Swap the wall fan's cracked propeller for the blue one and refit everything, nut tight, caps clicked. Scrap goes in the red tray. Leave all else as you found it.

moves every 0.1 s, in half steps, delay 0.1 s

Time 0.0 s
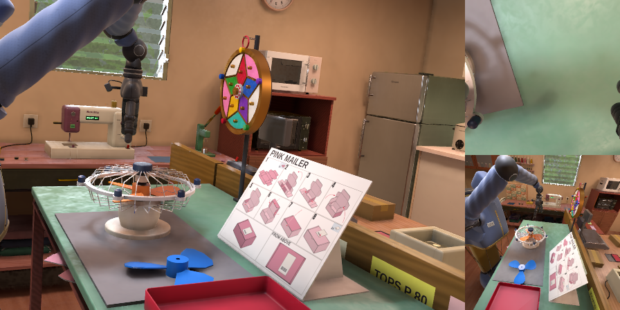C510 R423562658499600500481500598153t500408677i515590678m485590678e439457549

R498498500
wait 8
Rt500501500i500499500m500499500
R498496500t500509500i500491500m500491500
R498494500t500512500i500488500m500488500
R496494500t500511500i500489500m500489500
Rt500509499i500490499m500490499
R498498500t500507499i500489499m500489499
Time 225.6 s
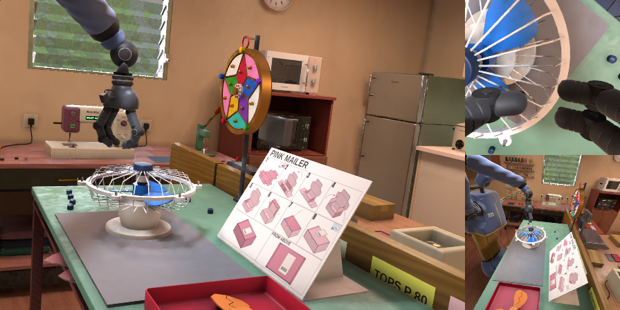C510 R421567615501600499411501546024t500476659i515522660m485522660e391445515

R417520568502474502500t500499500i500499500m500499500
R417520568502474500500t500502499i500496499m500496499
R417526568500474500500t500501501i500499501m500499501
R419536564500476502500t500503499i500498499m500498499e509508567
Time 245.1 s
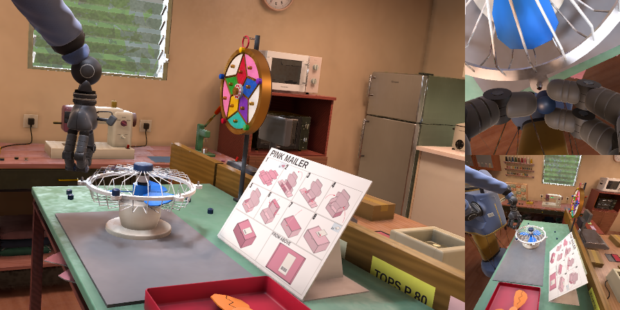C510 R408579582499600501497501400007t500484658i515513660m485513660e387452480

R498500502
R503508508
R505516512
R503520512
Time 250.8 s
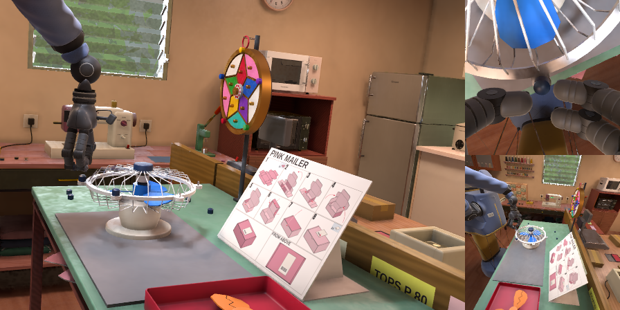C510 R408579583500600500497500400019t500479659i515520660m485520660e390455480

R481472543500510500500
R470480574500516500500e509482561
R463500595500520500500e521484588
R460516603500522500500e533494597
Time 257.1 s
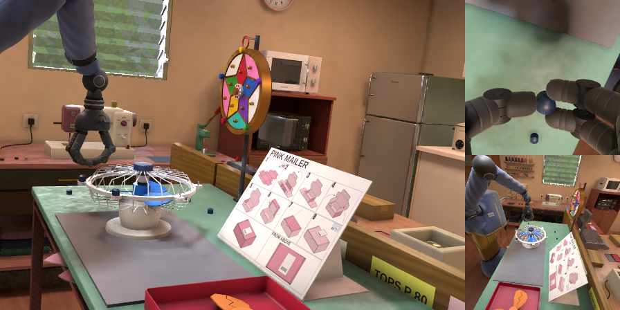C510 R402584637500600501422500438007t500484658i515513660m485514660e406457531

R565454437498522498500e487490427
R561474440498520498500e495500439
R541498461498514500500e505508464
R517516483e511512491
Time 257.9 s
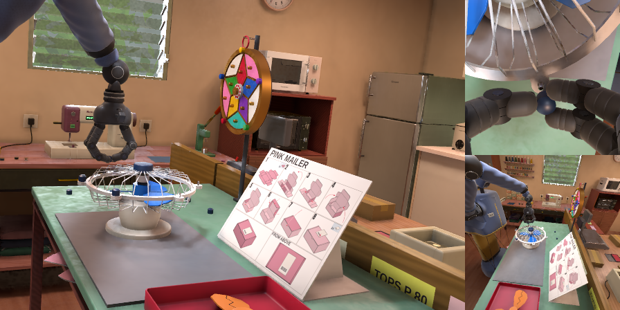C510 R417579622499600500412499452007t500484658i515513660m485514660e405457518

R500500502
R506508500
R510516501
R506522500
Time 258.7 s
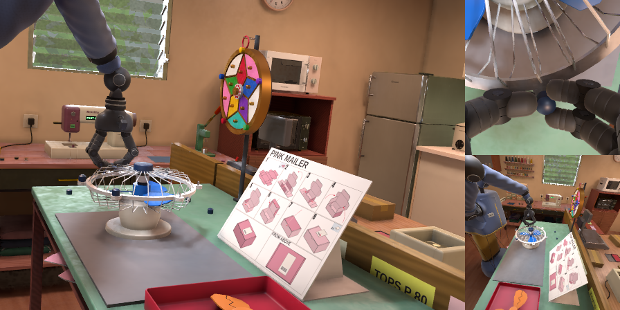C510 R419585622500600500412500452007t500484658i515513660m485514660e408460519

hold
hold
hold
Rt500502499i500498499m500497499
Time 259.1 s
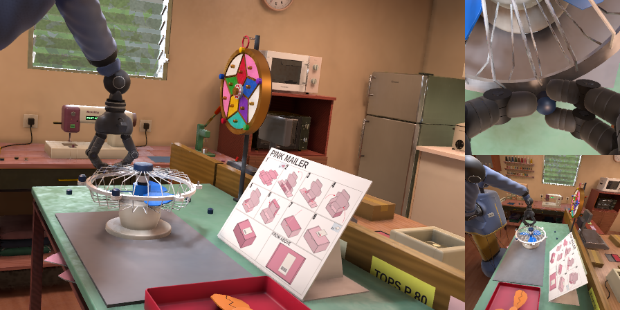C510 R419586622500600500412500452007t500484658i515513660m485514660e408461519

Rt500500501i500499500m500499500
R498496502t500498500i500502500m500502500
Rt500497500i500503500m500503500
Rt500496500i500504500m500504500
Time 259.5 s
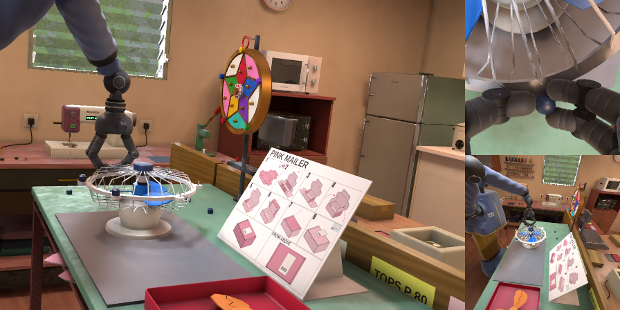C510 R419586622500600500412500452010t500482659i515514660m485515661e408461519

Rt500496500i500504500m500504500
Rt500498500i500504500m500504500
Ri500503500
hold
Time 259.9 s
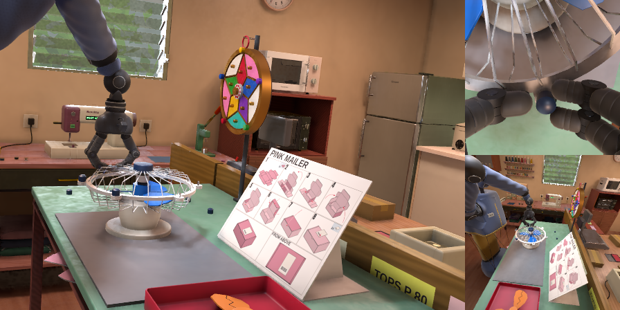C510 R419586622500600500412500452018t500479659i515518660m485519661e408461519

hold
Ri500501500
hold
R498494502
R498488502
R496478502
R494470500e487484491
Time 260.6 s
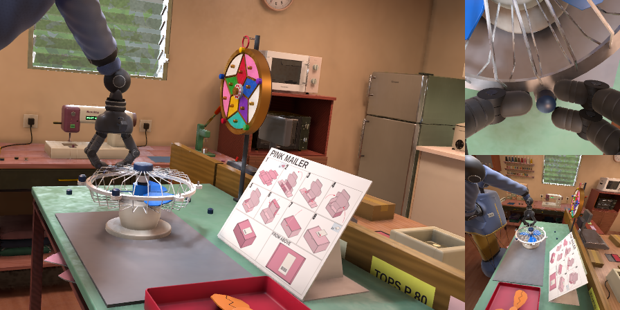C510 R419585622500600500412500452019t500479659i515520660m485520661e408460519

R484472495
R469484486
R469496486
R482504493
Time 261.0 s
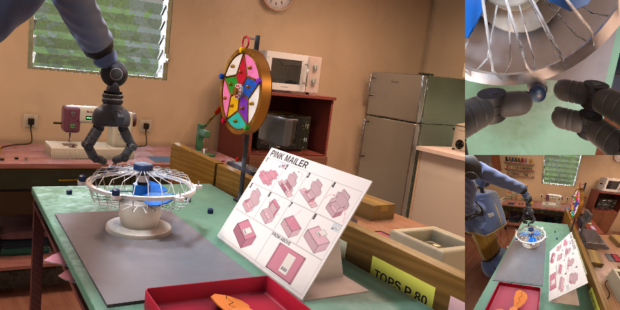C510 R416581620500600500412500452019t500479659i515520660m485520661e405457516

R494512502
R500518502
R500522502
R500526500
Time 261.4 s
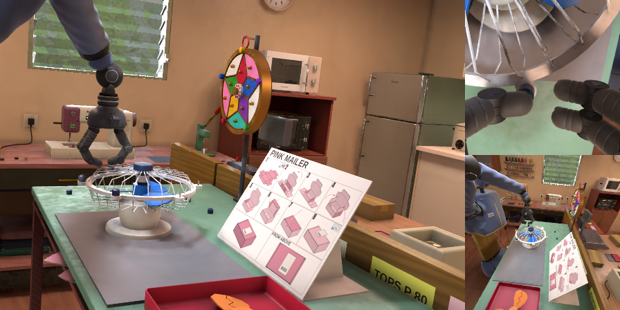C510 R415583619500600500412500452018t500480657i515520660m485520661e406459516

R498526498t500498503
hold
Rt500496507
Rt500495509
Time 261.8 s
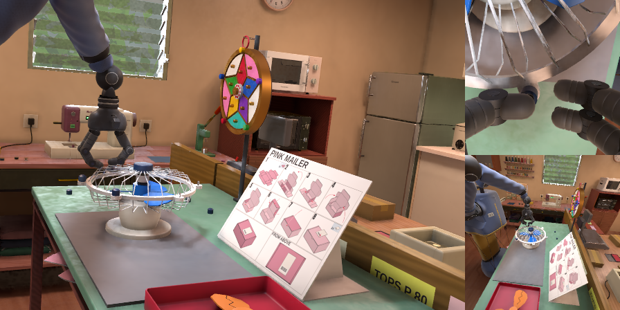C510 R415584620501600501412501452016t500482653i515520660m485520661e407459516

R494510498t500494510
R494490498e494494500
R500478506t500493510e490490505
R513474519t500493507e495492516
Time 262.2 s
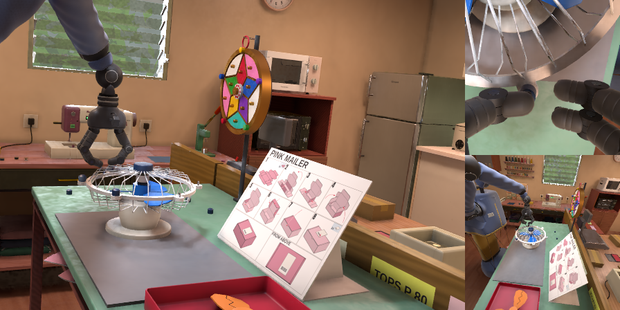C510 R415582619501600500412501452019t500479660i515520660m485520661e406458515

R516478523t500496503e499496518
R509488515t500502497
Rt500504495
Rt500504495
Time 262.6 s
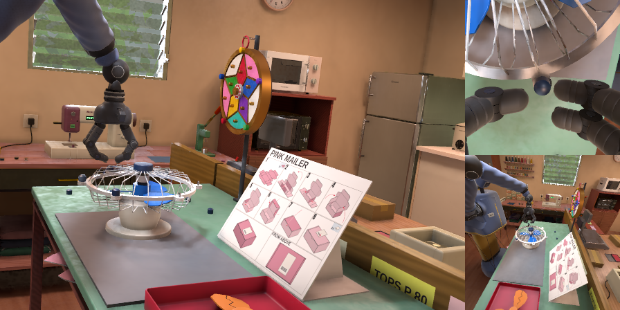C510 R418579623500600500412500452021t500476662i515520660m485520661e405457518

Rt500502497
R496492504500502498500
R491484509
R476484524500506500500
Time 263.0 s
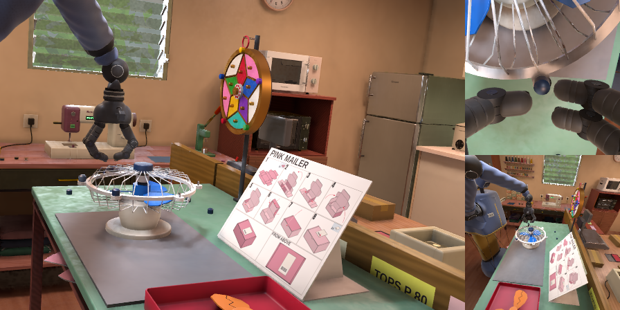C510 R417578623500600500412500453019t500479659i515520660m485520661e404456518

R457496545500514500500
R443512564500520500500e511506561
R436526573500522500500e515512573
R432534575500522500500e518520580
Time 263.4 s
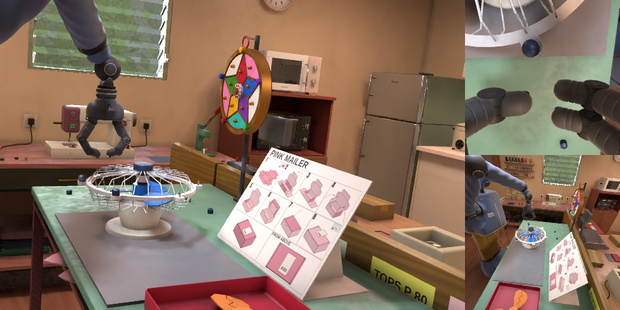C510 R407579635500600500407500464019t500479659i515520660m485520661e405457531

R430540575500520500500e520528582
R432540575502520500500e516528583
R432542573502522500500e514530585
R432542573502522500500e510532587
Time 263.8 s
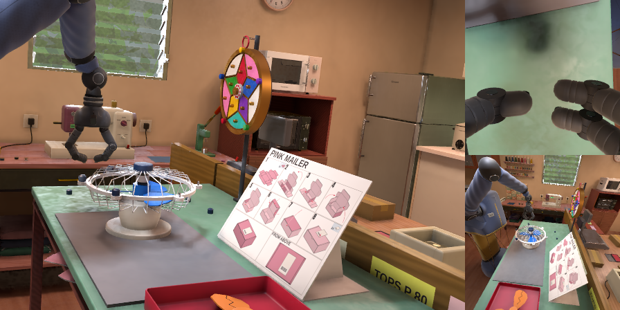C510 R394587649501600500403501478019t500479659i515520660m485520661e407460545

R434544573502520500500e507536589
R436548571502520502500e507540589
R439554568502520502500
R445562560500518500500
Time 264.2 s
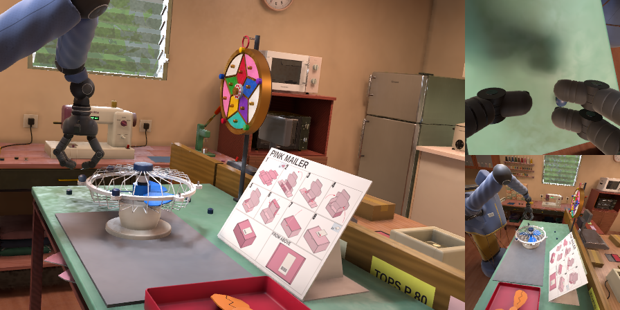C510 R381597664500600500400500493019t500479659i515520660m485520661e408467565

R454566549500514500500
R469558534502510500500
R483544515
R494524504
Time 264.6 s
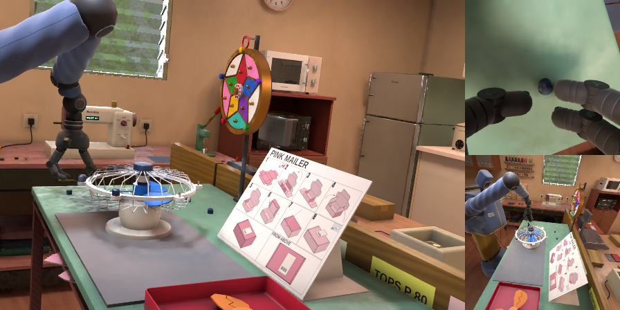C510 R373612674500600500400500503019t500479659i515520660m485520661e410478582

R498508500
R498500500
Re496496500
hold
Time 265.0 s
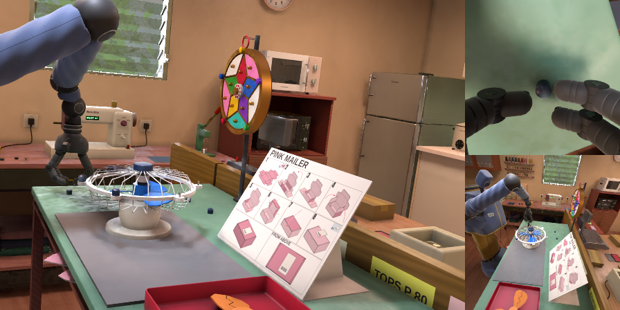C510 R373613674500600500400500502019t500479659i515520660m485520661e410479582

hold
hold
R500508500
R500520502
R500532502
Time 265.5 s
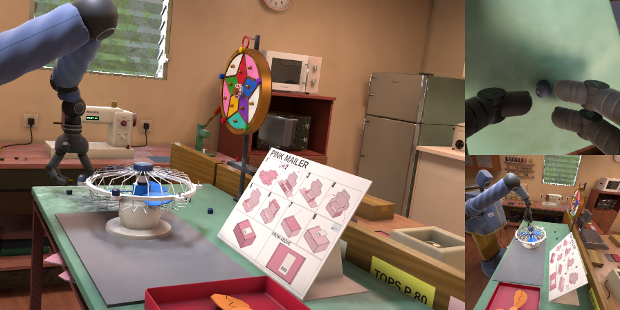C510 R373614674500600500400500502019t500479659i515520660m485520661e410479583

R500536502
R498530500
R498518500
R498506500
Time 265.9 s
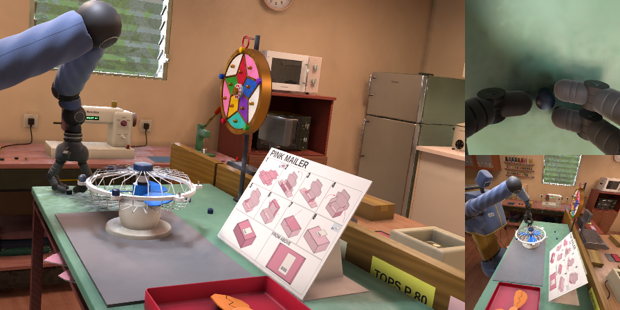C510 R373621674500600500400500502019t500479659i515520660m485520661e412483585

hold
Rt500504500i500496500m500495500
Rt500505500i500495500
Ri500495500m500495500
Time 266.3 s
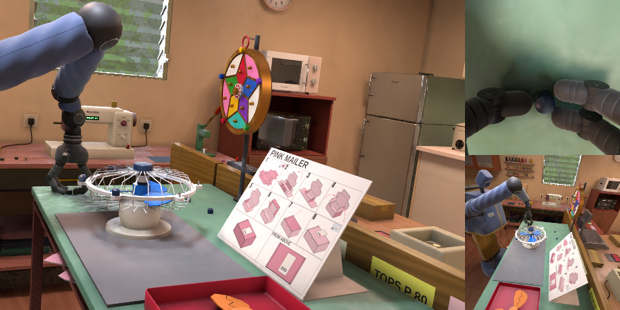C510 R373622674500600500400500502016t500480659i515519660m485518660e412484585

Rt500504500i500495500m500495500
Rt500499500i500495500m500495500
Ri500499500m500499500
Rt500501498i500499498m500499498
Rt500504497i500499498m500499498
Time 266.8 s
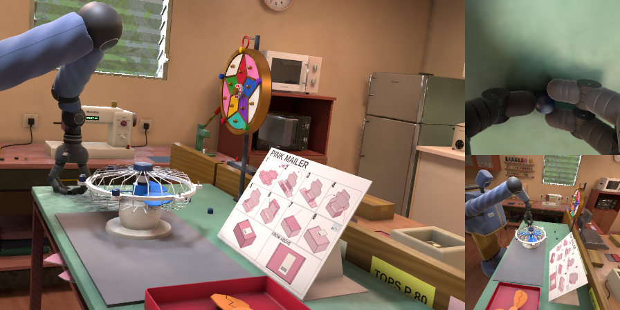C510 R373622674500600500400500502010t500482659i515513661m485514661e412484585

Rt500506497i500498498m500497498
Rt500504498
Rt500504499i500497499
Rm500496499
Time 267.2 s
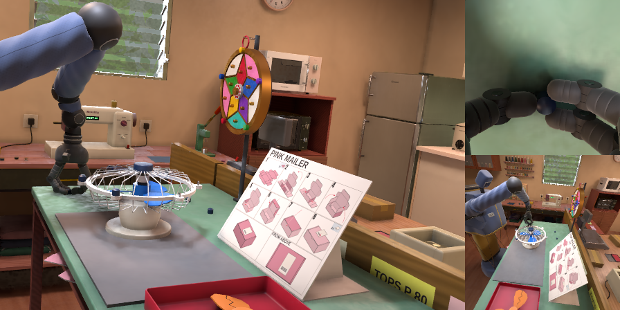C510 R373622674500600500400500502008t500484658i515514659m485514660e412484585

hold
R498496500i500496499
R500484500t500504498m500496498
R504468498500502500500
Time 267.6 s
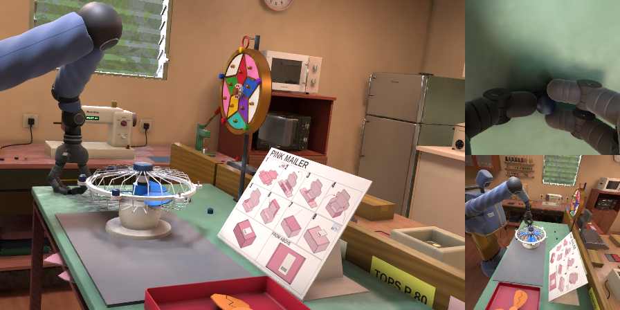C510 R373622674500600500400500502008t500484658i515513660m485514660e412484585

R517442493500504500500
R531422484500506500500e490452451
R552416474500510500500e495450435
R569422467500512500500
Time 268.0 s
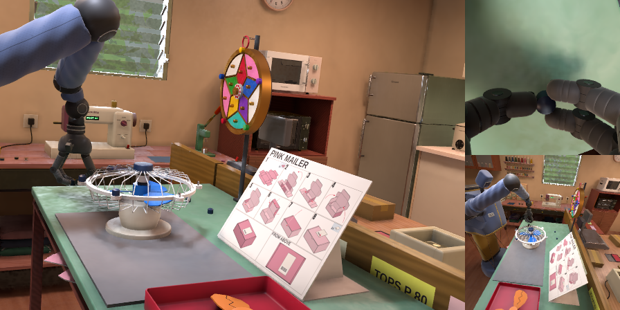C510 R377611672500600500400500505007t500484658i515513660m485514660e411477579

R583434462500516500500
R589444459498516500500
R591450457498516500500
R591454457498518498500e501482436
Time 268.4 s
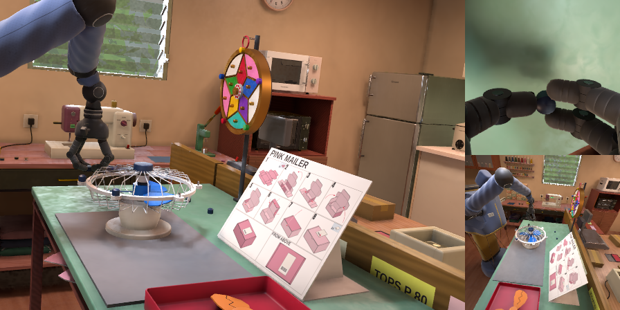C510 R394596664500600501401499515007t500484658i515513660m485514660e412471562

R593456457498518498500e498482442
R591454459498518500500e500486446
R593454459500518500500e500488450
R593456457500516498500
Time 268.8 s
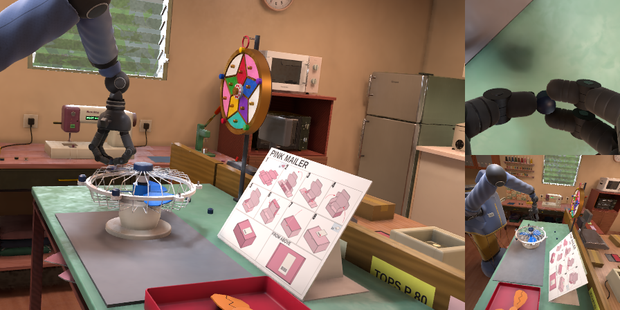C510 R417586653499600500405499530007t500484658i515513660m485514660e412466546

R591456457498516498500
R591456459498518498500
R595460457498518498500
R595468457498518498500e500496478
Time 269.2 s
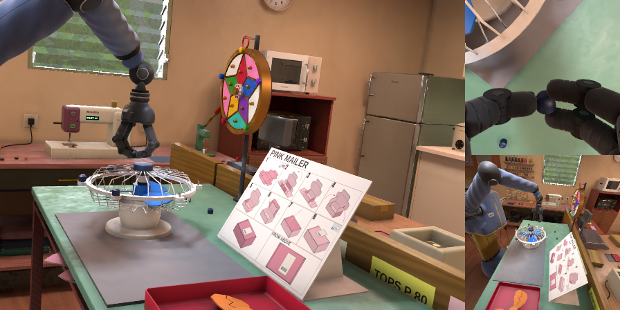C510 R434578645499600500408499540007t500484658i515513660m485514660e412465539

R589488459500516498500e505504484
R577508466500514498500
R548522480498510498500
R519526493
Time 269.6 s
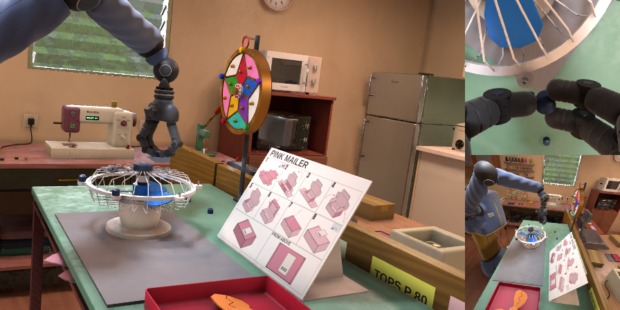C510 R455576635499600501414499551007t500484658i515513660m485514660e414467534

R500518502
R496506502
hold
hold
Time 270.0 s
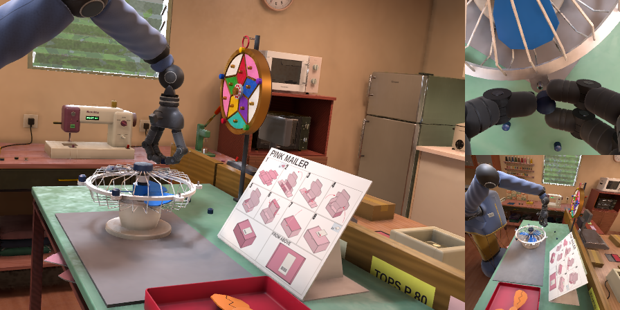C510 R456579634500600500415500552007t500484658i515513660m485514660e415468534

hold
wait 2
R496496504
hold
hold
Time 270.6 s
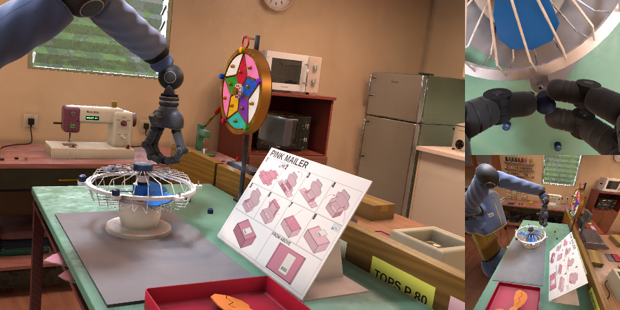C510 R456579635500600500415500552007t500484658i515513660m485514660e415468535

hold
R502508494
R505516488
R503522490
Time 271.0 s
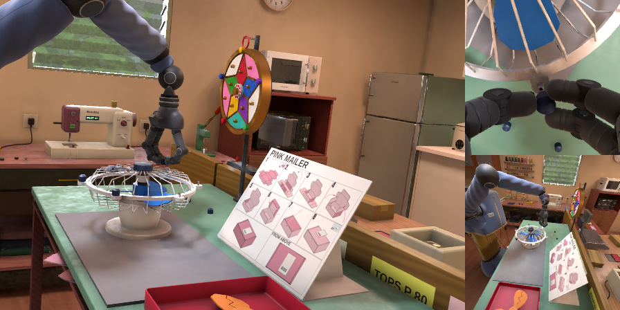C510 R457581633500600500415500552007t500484658i515513660m485514660e415469534

R498522498
R496520502
R498516502
R498508500
